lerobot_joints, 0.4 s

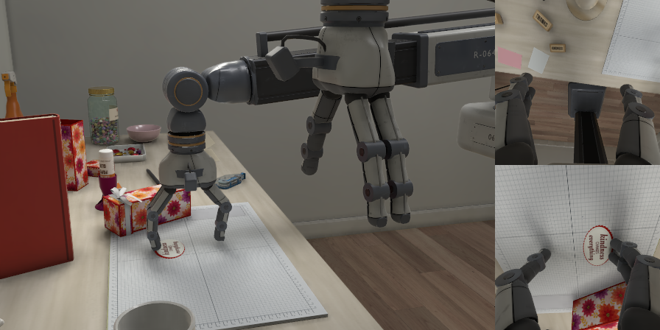R joints 4 85 265 0 -85 3, 732 -212 787, 0 1 -100, 99 -12 0, 89, tips 0 -50 145, 12 56 147, -12 57 147. L joints -2 102 202 0 -102 92, 658 146 983, 0 0 -100, 0 -100 0, 126, tips 0 75 145, 12 -74 147, -12 -74 147. Torso joints 586. Camera 907 557 1136, -33 -90 -28, -94 34 0
{"right_j1.pos": 3.6, "right_j2.pos": 84.7, "right_j3.pos": 265.2, "right_j4.pos": 0.3, "right_j5.pos": -84.7, "right_j6.pos": 3.2, "right_grip.pos": 71, "right_thumb_x.pos": 0.0, "right_thumb_y.pos": -49.7, "right_thumb_z.pos": 145.4, "right_index_x.pos": 11.5, "right_index_y.pos": 56.4, "right_index_z.pos": 147.3, "right_middle_x.pos": -11.5, "right_middle_y.pos": 56.6, "right_middle_z.pos": 147.4, "left_j1.pos": -2.2, "left_j2.pos": 102.3, "left_j3.pos": 201.8, "left_j4.pos": 0.0, "left_j5.pos": -102.3, "left_j6.pos": 92.2, "left_grip.pos": 100, "left_thumb_x.pos": 0.0, "left_thumb_y.pos": 75.2, "left_thumb_z.pos": 145.4, "left_index_x.pos": 11.5, "left_index_y.pos": -74.1, "left_index_z.pos": 146.5, "left_middle_x.pos": -11.5, "left_middle_y.pos": -74.1, "left_middle_z.pos": 146.5, "t1.pos": 586.4}

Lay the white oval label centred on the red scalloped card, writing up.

{"right_j1.pos": 3.6, "right_j2.pos": 84.7, "right_j3.pos": 263.9, "right_j4.pos": 0.3, "right_j5.pos": -84.7, "right_j6.pos": 3.2, "right_grip.pos": 67, "right_thumb_x.pos": 0.0, "right_thumb_y.pos": -47.3, "right_thumb_z.pos": 145.5, "right_index_x.pos": 11.5, "right_index_y.pos": 52.1, "right_index_z.pos": 146.5, "right_middle_x.pos": -11.5, "right_middle_y.pos": 52.3, "right_middle_z.pos": 146.6, "left_j1.pos": -2.2, "left_j2.pos": 102.3, "left_j3.pos": 201.8, "left_j4.pos": 0.0, "left_j5.pos": -102.3, "left_j6.pos": 92.2, "left_grip.pos": 100, "left_thumb_x.pos": 0.0, "left_thumb_y.pos": 75.2, "left_thumb_z.pos": 145.4, "left_index_x.pos": 11.5, "left_index_y.pos": -74.1, "left_index_z.pos": 146.5, "left_middle_x.pos": -11.5, "left_middle_y.pos": -74.1, "left_middle_z.pos": 146.5, "t1.pos": 586.4}
